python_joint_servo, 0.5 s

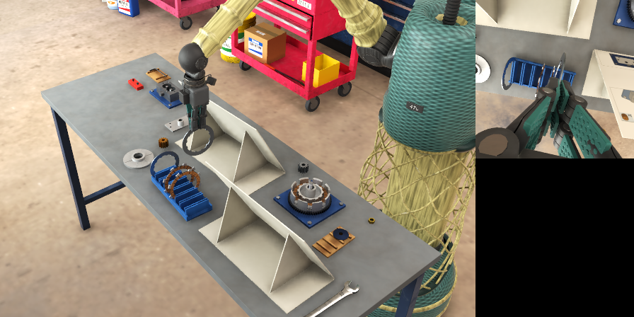R joints 147 16 -12 89 -8 -56 6, 775 -479 300, 0 0 -100, 34 94 0, 1. Torso joints 676. Camera 1828 530 1301, -61 -49 -62, -62 78 -1
arm.servo_j([2.563, 0.273, -0.209, 1.548, -0.135, -0.971, 0.097])
arm.gripper.move(0.001)
torso.move(0.676)

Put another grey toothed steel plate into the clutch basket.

arm.servo_j([2.598, 0.050, -0.131, 1.765, -0.148, -0.890, 0.392])
arm.gripper.move(0.000)
